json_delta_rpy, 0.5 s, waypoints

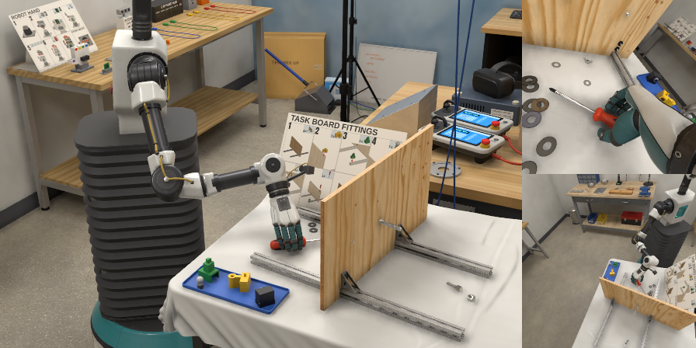R 433 -550 770, 14 1 -99, 7 -100 0, 42, tips 15 19 125, 21 75 126, 4 76 126, -12 76 122, -27 79 110. Base. Camera 180 -2319 1853, 8 90 -44, 99 -11 -3

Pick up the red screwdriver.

{"arm": {"position": {"x": 0.0, "y": 0.0, "z": 0.1}, "grip": 0.25, "thumb": {"thumb_x": 0.1, "thumb_y": 8.2, "thumb_z": -0.2}, "index": {"index_x": 0.0, "index_y": -11.2, "index_z": -0.1}, "middle": {"middle_x": 0.0, "middle_y": -11.2, "middle_z": -0.1}, "ring": {"ring_x": 0.0, "ring_y": -9.3, "ring_z": 0.0}, "little": {"little_x": -0.1, "little_y": -5.6, "little_z": 0.0}}}
